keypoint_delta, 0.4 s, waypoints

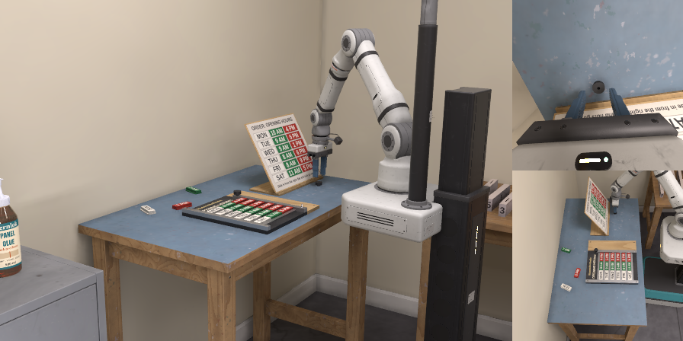R 253 616 2497, -1 100 1, -62 0 -78, 44. Base. Camera 669, 0 24 97, 100 0 0

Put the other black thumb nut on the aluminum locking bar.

R499537498500499500500499501 B500500500
